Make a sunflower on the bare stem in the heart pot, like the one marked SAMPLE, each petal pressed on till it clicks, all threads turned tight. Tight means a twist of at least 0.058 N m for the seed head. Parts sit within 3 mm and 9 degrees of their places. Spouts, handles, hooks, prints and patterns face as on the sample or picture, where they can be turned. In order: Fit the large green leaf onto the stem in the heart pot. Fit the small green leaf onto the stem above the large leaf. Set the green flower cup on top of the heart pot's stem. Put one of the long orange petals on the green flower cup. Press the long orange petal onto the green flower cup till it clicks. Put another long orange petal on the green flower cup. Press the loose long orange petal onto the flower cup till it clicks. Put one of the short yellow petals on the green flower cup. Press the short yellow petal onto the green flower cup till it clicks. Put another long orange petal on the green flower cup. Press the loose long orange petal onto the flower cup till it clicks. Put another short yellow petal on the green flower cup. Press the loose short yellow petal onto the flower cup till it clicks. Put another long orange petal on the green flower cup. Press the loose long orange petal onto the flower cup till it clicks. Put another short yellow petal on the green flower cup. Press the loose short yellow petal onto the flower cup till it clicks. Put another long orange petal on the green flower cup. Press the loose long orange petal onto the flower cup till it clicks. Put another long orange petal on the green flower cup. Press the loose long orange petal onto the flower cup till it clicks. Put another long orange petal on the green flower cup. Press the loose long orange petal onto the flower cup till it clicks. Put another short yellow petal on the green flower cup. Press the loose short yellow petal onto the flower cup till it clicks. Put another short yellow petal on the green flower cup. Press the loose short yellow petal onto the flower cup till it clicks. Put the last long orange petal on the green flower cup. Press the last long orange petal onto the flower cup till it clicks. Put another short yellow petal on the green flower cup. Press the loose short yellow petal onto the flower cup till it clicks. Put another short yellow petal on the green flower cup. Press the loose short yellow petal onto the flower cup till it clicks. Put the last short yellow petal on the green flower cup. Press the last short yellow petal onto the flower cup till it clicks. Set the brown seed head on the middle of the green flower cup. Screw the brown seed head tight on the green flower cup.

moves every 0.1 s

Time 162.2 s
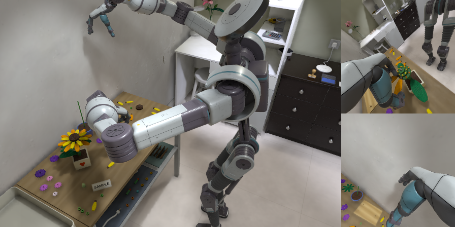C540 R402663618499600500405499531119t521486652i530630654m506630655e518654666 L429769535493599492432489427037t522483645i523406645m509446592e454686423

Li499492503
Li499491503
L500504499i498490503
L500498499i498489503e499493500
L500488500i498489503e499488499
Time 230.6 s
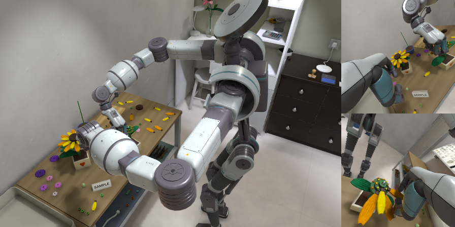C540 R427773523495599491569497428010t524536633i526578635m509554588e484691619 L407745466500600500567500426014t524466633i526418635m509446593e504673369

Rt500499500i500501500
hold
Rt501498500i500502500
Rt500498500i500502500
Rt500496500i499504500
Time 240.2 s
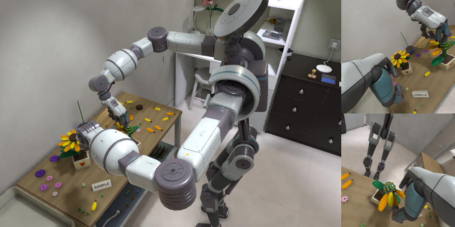C540 R427760535490599507579512440040t522516645i522600647m509554593e483676620 L407745466500600500567500426014t524466633i526418635m509446593e504673369

hold
hold
R500496500500502500500t501504494i501497494
R500491501500504500500t502508489i502493489e501491505
R502484505500508499500t502510490i503491490e505487512
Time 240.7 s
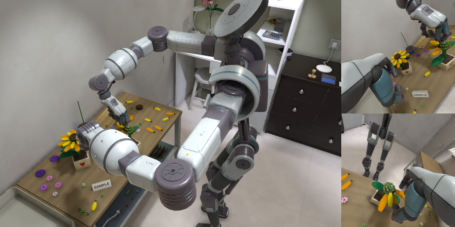C540 R427758535491599508577512437033t523521639i523595641m509554593e483674621 L407745466500600500567500426014t524466633i526418635m509446593e504673369

R505482511499511499500t501510494i502491494
R508486521499513499500t500509498i501490498
R512497531499515499500t500506499i500495499
R514508535498517499500i500496500
R514515536498518499500t501498500i500499500
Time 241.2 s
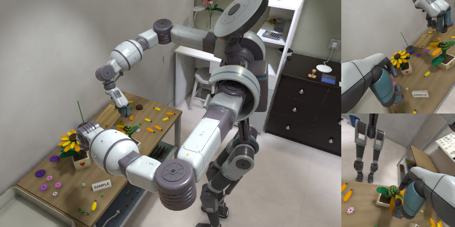C540 R432754547494599508559510420016t524533633i526584635m509554593e492670637 L407745466500600500567500426014t524466633i526418635m509446593e504673369

R514520535498519498500t501504498i501493498m500500497
R513522534498519499500t500499500i500499500m500501500
R513523533498518499500i500499500m500500501
R513525532498518499500t500500501i500503501
R513526531498518499500
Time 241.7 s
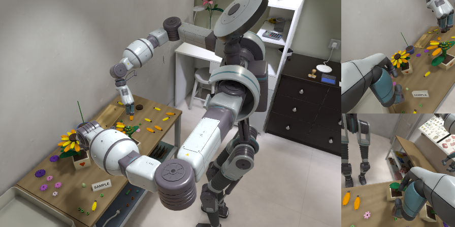C540 R439766565498600506528506404015t524533633i526581635m509554593e507675657 L407745466500600500567500426014t524466633i526418635m509446593e504673369

R512527531498518500500e529506528
R512527531498519500500e529505526
R512527530498519500500e529508525
R512528529499518500500e529510523
R512529529499518500500e529510521
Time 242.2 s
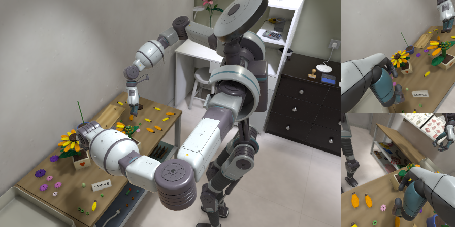C540 R446780581501600503494503400013t524534633i526582635m509554593e522679671 L407746466500600500567500426014t524466633i526418635m509446593e504673369

R511528529498518501500e529508519
R512530529498518501500e528508518
R512530528498519501500
R512530527499519501500
R511530527499518501500
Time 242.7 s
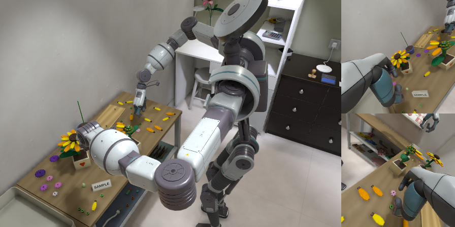C540 R452796597500600500461500408013t524534633i526582635m509554593e536683679 L407745466500600500567500426014t524466633i526418635m509446593e504673369

R511530526499518501500
R510529522499516501500
R507524518499513501500
R504518512499510501500
R503512507500506501500
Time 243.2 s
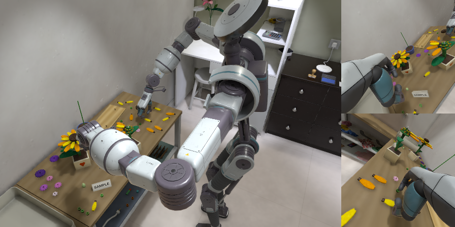C540 R456809607499600497438497422013t524534633i526582635m509554593e542685682 L407745466500600500567500426014t524466633i526418635m509446593e504673369

R501505502
hold
hold
hold
hold
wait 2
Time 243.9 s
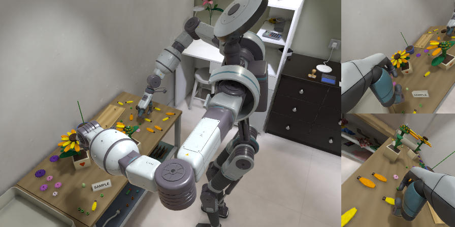C540 R456811608498600498436497423013t524534633i526582635m509554593e542685682 L407745466500600500567500426014t524466633i526418635m509446593e504673369

R500504501500499500500
R500508502500497500500
R501514504500493500500
R502517506500491500500
R502518505499492500500
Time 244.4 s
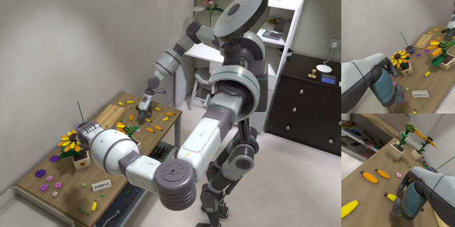C540 R457816609499600498443498418013t524534633i526582635m509554593e545694682 L407746466500600500567500426014t524466633i526418635m509446593e504673369

R501515503500495500500
R500513501500498500500
R499509499
R500506500
hold
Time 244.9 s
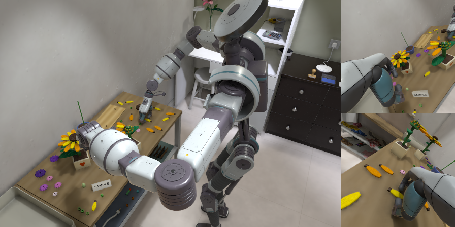C540 R457822610499600497447497415013t525534633i526582635m509554593e545700681 L407745466500600500567500426014t524466633i526418635m509446593e504673369

Ri499500501
hold
Rt500501501i500499501
Rt500505500i501496500
Ri501495500
hold
Ri500496501
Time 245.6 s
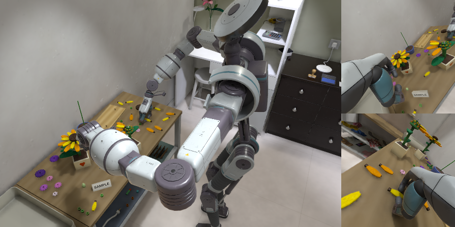C540 R457822610499600497447497415007t524538633i527578635m509554593e545700681 L407746466500600500567500426014t524466633i526418635m509446593e504673369

Rt500497500i499500500m500500499
Rm500500497
Rt500500499i500499500
Rt500501500m500500497
Rm500500498
Rm500500498
hold
Ri500499500
R500498500
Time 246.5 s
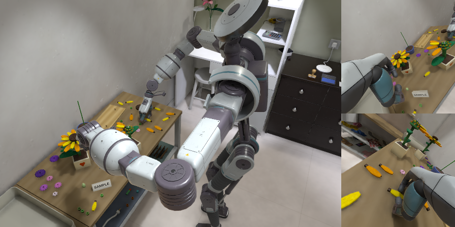C540 R457822610499600497447497415007t524537633i526576635m509554588e545700681 L407745466500600500567500426014t524466633i526418635m509446593e504673369

R500495500
R500491500t500501500i500499500
R501488501
R500482500
R500479500
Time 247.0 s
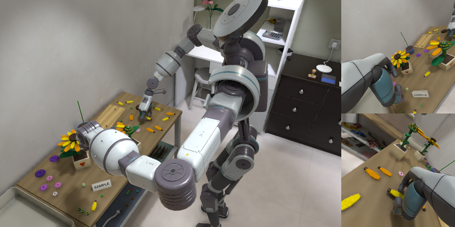C540 R457816610498600498447497415007t524538633i526576635m509554588e546696683 L407745466500600500567500426014t524466633i526418635m509446593e504673369

R500483500
R500489500
R500495500
hold
hold
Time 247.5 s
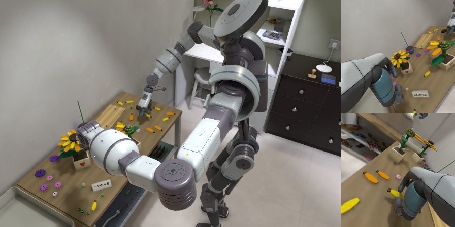C540 R457811610499600498447497415007t524538633i526576635m509554588e547692684 L407745466500600500567500426014t524466633i526418635m509446593e504673369

R499496498500499500500
R498490495500497500500
R495483488500494500500
R493477480500491500500
R489470471500488501500i500499500
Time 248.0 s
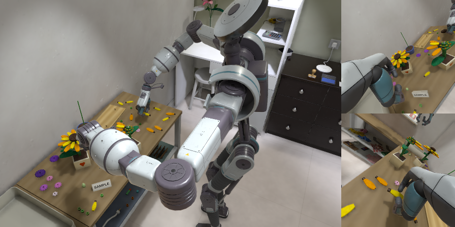C540 R455803604498600498456497410007t524538633i526576635m509554588e544690683 L407745466500600500567500426014t524466633i526418635m509446593e504673369

R485465466500486501500
R484464462501484500500t500502500
R484464460501484500500
R484465460500484500500i500498500
R484466460499485500500i500498499
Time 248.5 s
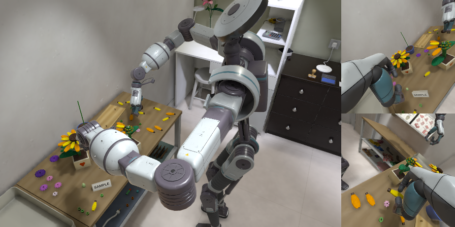C540 R446783583498600498484498401006t524538633i526576636m509554588e530685676 L407745466500600500567500426014t524466633i526418635m509446593e504673369

R483466460499485500500e466489477
R483467459500484501500
R483468457500484501500
R483470456500485500500
R482471456500485500500
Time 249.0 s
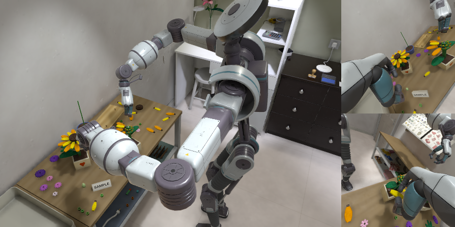C540 R437766561497600497512497401006t524538633i527575635m509554588e511680662 L407746466500600500567500426014t524466633i526418635m509446593e504673369

R481473455500484501500
R481476454499484501500
R481480453499485501500
R482490456500487501500
R485501461500488501500
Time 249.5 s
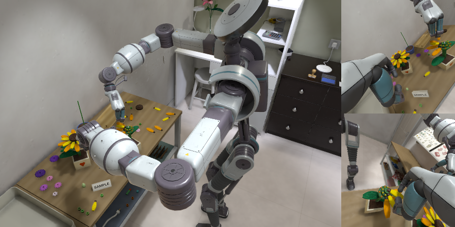C540 R427757537497600496539497408006t524538633i527575635m509554588e493679640 L407745466500600500567500426014t524466633i526418635m509446593e504673369

R489514473500489501500
R494522484500491501500
R497521494500495500500
R499514499500498500500
R500508500500499501500
